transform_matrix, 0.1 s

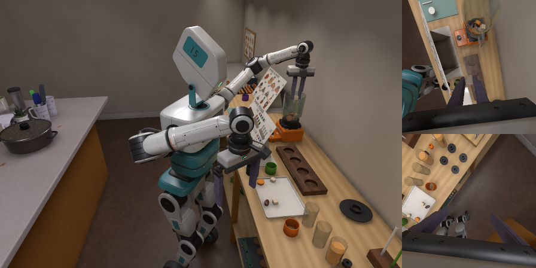R 430 -359 361, 0 0 -100, -42 -91 0, 128. L 418 440 395, 0 -1 -100, 87 50 -1, 24. Base. Camera 651 -913 932, -46 73 -51, 85 52 -2
right matrix: 0.908 -0.419 0.000 0.430 -0.419 -0.908 -0.004 -0.359 0.002 0.003 -1.000 0.361; gripper: 0.128
left matrix: -0.501 0.866 -0.004 0.418 0.866 0.501 -0.009 0.440 -0.006 -0.008 -1.000 0.395; gripper: 0.024
base: 0.000 0.000 0.000

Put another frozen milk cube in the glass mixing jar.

right matrix: 0.908 -0.419 0.000 0.430 -0.419 -0.908 -0.004 -0.360 0.002 0.003 -1.000 0.361
left matrix: -0.502 0.865 -0.004 0.409 0.865 0.502 0.002 0.491 0.004 -0.002 -1.000 0.407; gripper: 0.021
